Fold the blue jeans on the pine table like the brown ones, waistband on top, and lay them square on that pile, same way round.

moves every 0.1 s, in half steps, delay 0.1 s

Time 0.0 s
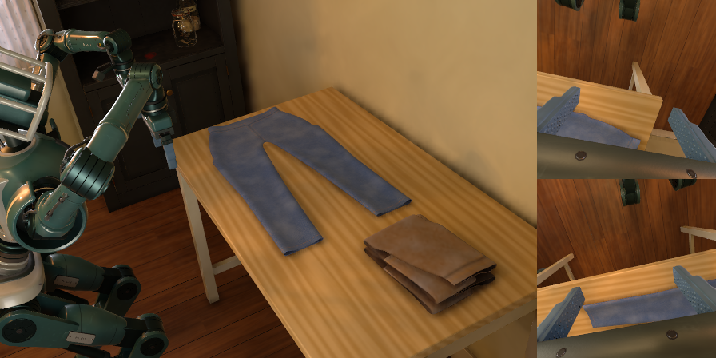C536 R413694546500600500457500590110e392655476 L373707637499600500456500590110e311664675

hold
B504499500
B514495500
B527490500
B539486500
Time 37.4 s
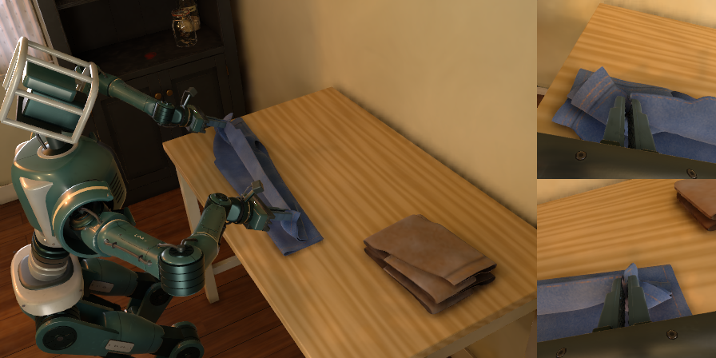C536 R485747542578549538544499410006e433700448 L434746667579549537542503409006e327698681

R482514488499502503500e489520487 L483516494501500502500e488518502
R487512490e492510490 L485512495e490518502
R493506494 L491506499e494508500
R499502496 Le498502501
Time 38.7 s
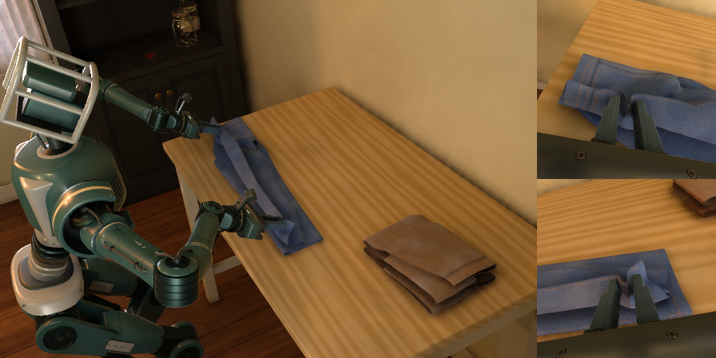C536 R482750538578550537544498410022e431703445 L429749667577551538542503409022e324701681

R502502489 L492502507
R500500489501500502512 L492502507499502503512
R501500491499500503500 L493502509
R503500490499500503513 L493500509499500503512
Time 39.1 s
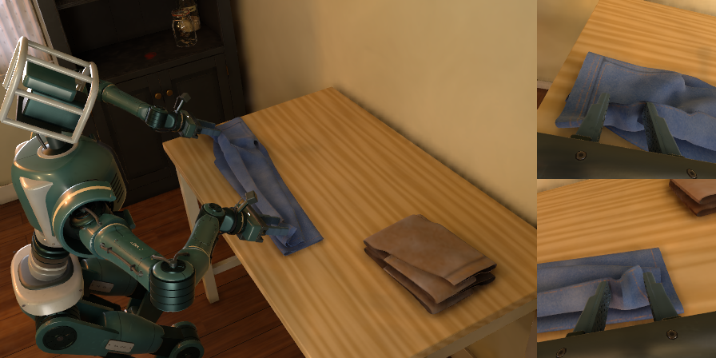C536 R482750536577552537544498410043e428703443 L427750668577552537541503409043e321702681

R502502489 L494502507
R502502489501500502508 L494502507500500500508
R501502491 L494502507
R500500494498500501500 L493500505499500503500
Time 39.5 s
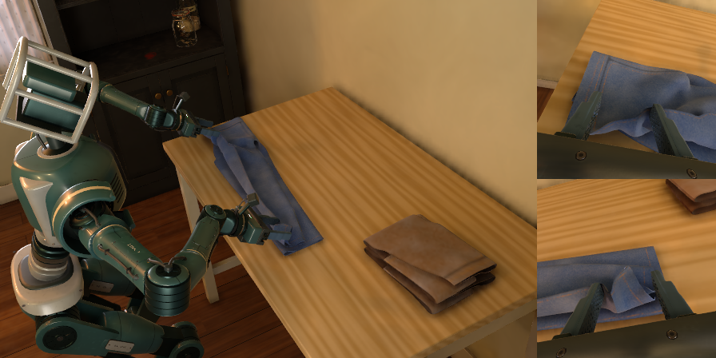C536 R482750534577553537544499410060e427704442 L426750670577552537541503409060e319702681

R495502493495500504500 L489500500496498506500
R487502490495500508500 L483500496495498508500
R480500488494500513500 L476502492494500513500
R475500486493500516500 L470502490491500516500
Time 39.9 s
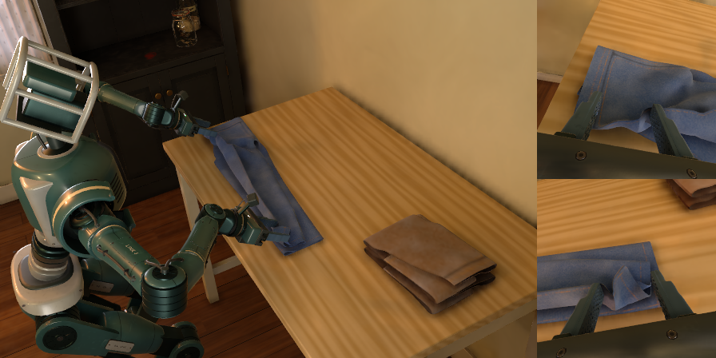C536 R480751531573558535544498410060e425704440 L422750669573559535542503409060e316702680

R475498486492500518500 L468500489489498517500
R475498484490500519500 L469496486489498517500
R473494485490500519500 L470492488490500519500
R473492487490500519500 L469490486492500518500
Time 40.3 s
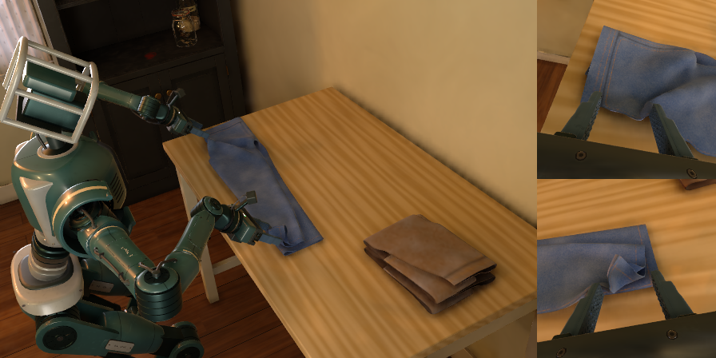C536 R475750529566569531544499410060e423703439 L416750667565569532542502409060e313701680

R476488488492500518500 L471488486491498516500
R476486488491500516500 L472484487489498517500
R478484487491500516500 L473482487489498517500
R479484489491500516500 L476482488491500516500
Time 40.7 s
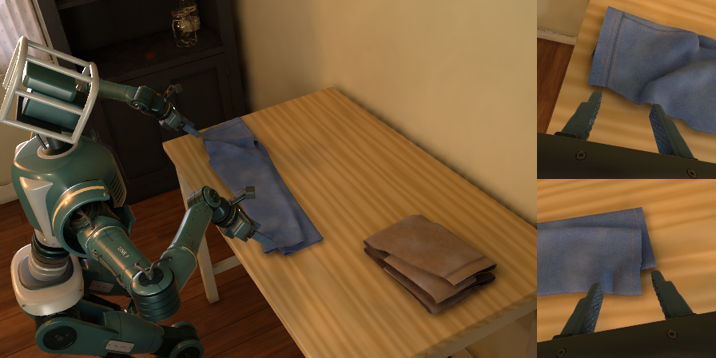C536 R469747526556578527545499411060e422702438 L409747664555579527543501410060e311700679

R482486492492502514500 L481484490494500513500
R487490494494500511500 L484488493495500510500
R492494497 L492494495
R497498499 L497498499499500503500
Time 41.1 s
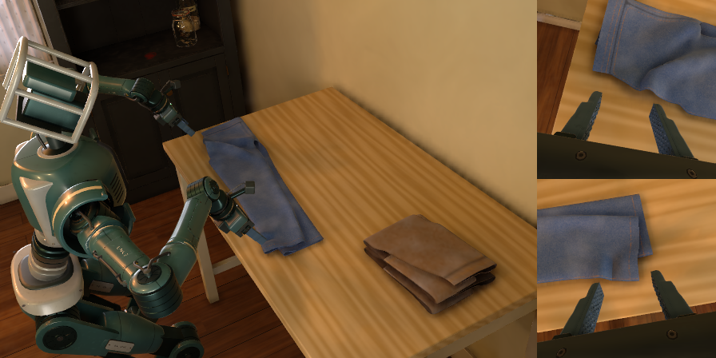C536 R465745524548585523545499411060e422701438 L405744662548585523543500410060e311699679

L500500500
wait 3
R502500499
hold
hold
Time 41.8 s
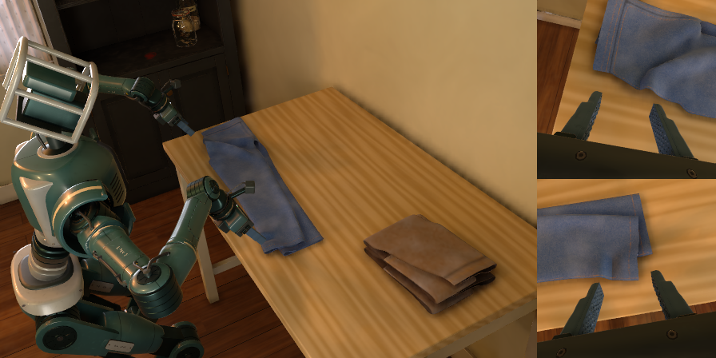C536 R466745524548585523545499411060e422701438 L405743662548585523543500410060e311699679

R500502500
hold
hold
R498504501498502505496 L500504506498498505496
R497508499494502513489 L499506515494498511489
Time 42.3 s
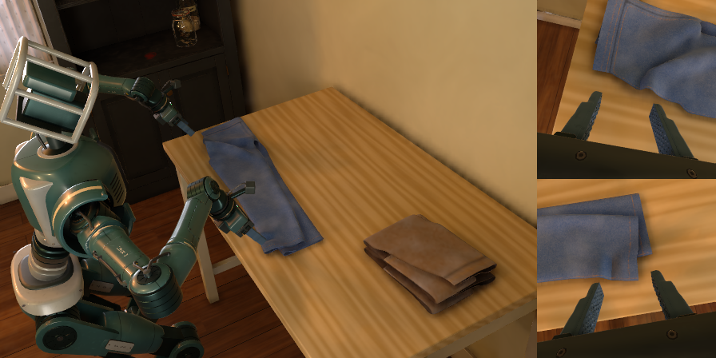C536 R465745524548585523545499411060e423700439 L405744662547585523543500410060e311699679

R495510498492500518500 L499508520491498514500
R493512498489500521491 L500510522490500519491
R492516497488500524500 L501514523491500521500e526482501
R495518498489500526492e520478524 L501516523490500523491
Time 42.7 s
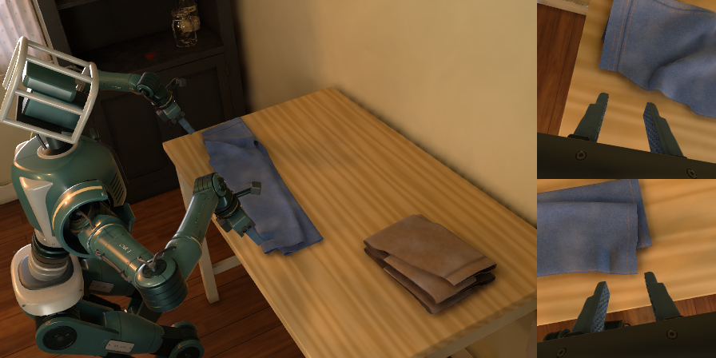C536 R464747524537591518544499410041e426699441 L405745666538591518544500410041e314697680

R494516496488500524500e521478526 L500514522488500524500
R495516498487500522491e524486527 L500518522488500524492
R495520498491502521500e519494522 L501522519491500521500
R496518500493502516492e514490518 L501526514494500517492
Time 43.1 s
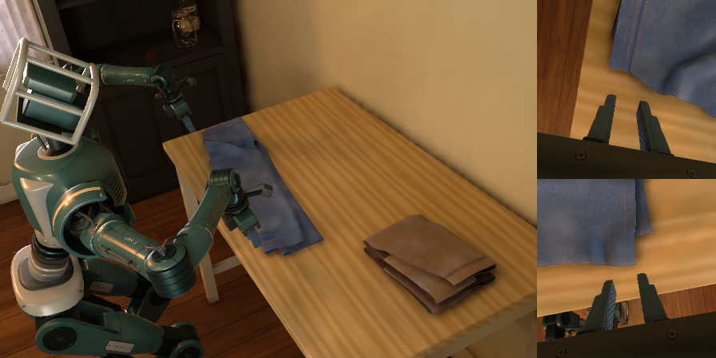C536 R463751523517598508544500410024e431695447 L405750671519598509544500410024e323693680

R497518499492500514500e514492518 L502526512493500516500
R498518501492500514493e515498518 L504528509492500514493
R498520501494502513500 L505526507494500513500
R499518498495502510500 L504526505494500513500
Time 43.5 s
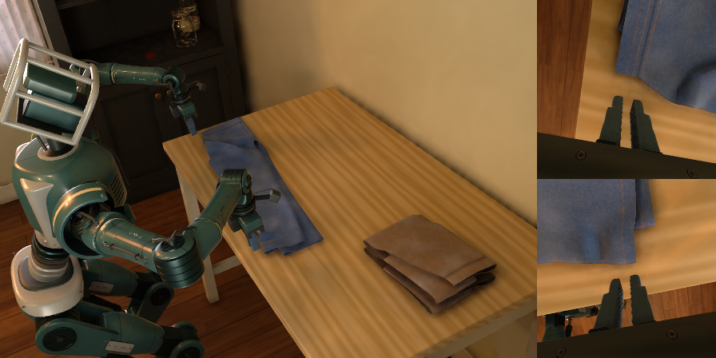C536 R462755523507600503544500410008e434694451 L406756673507600504543500410008e329693680

R499514498495500510500 L503522503495500510500
R500510500497500508500 L503516503497500508500
L501508502
R500502500498500501503 L500502500500500500503
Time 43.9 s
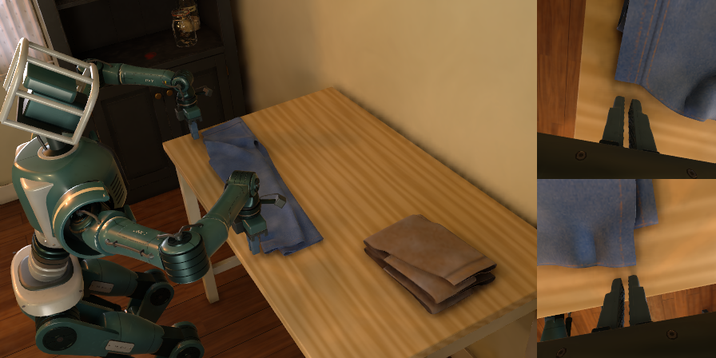C536 R462758523500600500543500410008e436694453 L407760674500600500543500410008e333693680

R500500500500500500503 L500500500500500500503
R500500500500500500497 L500500500500500500496
hold
hold
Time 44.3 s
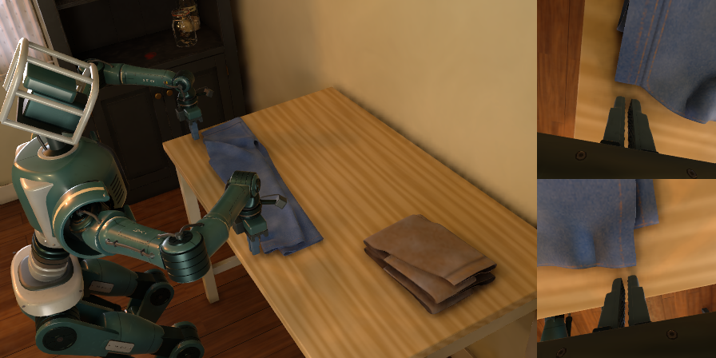C536 R462758523500600500543500410005e436694453 L406760674500600500543500410003e333693680

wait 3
R500502500 L500502500
hold
R500504500 L500504500
hold
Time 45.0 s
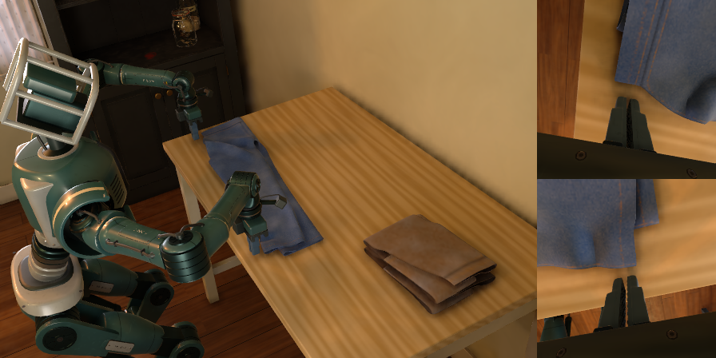C536 R462759523500600500543500410005e436694453 L406760674500600500543500410003e333693680

R500502500 L500502500
R500502500 L500502500
R500504500
L500502500
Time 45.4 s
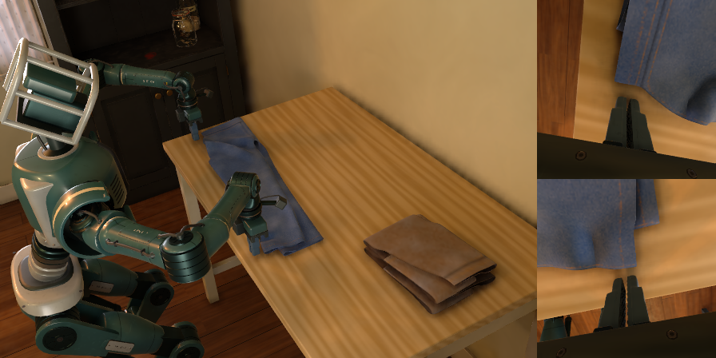C536 R462759523500600500543500410005e436694453 L406761674500600500543500410003e333694680

R500502500 L500502500
R500502500 L500502500
L500502500
R500502500
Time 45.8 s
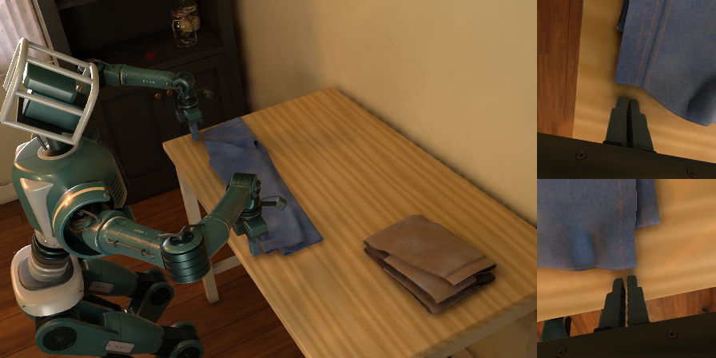C536 R462760523500600500543500410005e436695453 L406761674500600500543500410003e333694680

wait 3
L503500501
R503502501 L505502502
R507502502 L506502504
R511502500 L508502505
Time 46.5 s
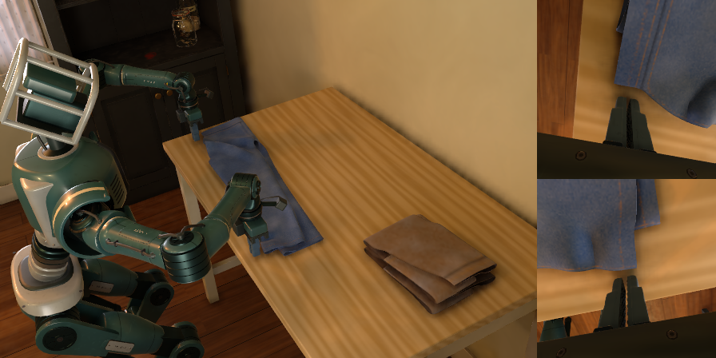C536 R463760523500600500543500410005e436695454 L407762674500600500543500410003e334694680

R511502502 L511502506
R513504501 L512502508
R513502501 L512502508
R513502501 L514502508
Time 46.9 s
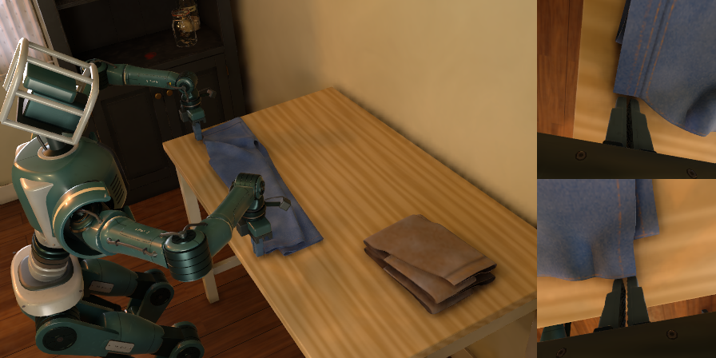C536 R465761523500600500543500410005e437695455 L409762676500600500543500410003e337694679

R516502502 L514502509
R516504502500500500497 L513502510
R513502501 L512502508
R513502501500500500507 L514502508
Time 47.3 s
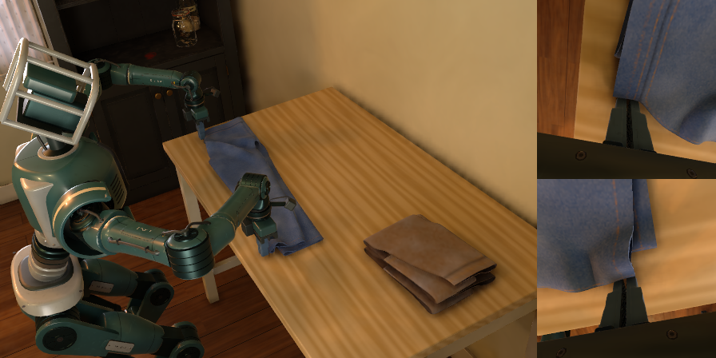C536 R468761524500600500543500410000e438695456 L412762678500600500543500410003e339694679

R516502502 L514502509
R516504502 L514502509
R515504501 L514502508
R517504500 L514502508
